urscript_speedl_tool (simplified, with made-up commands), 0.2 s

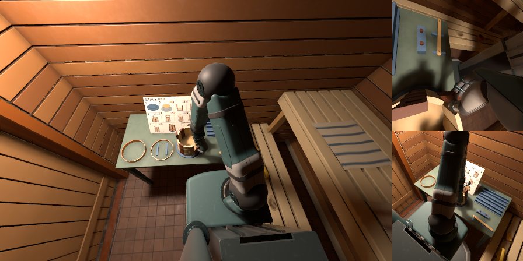R 15 804 372, -35 90 26, 62 43 -66, 17, tips 15 31 124, 24 62 126, 6 63 126. Base. Head -4 58. Camera 1744, 0 85 53, 100 0 0

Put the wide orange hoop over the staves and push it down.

speedl(in_tool([0.004, -0.061, 0.027, 0.02, 0.04, -0.02]), a=5)
rq_move(208)
set_thumb([0.000, 0.000, 0.000])
set_index([0.000, 0.006, -0.001])
set_middle([0.000, 0.000, 0.000])
set_base([0.000, 0.000, 0.00])
set_head([0.00, 0.00])
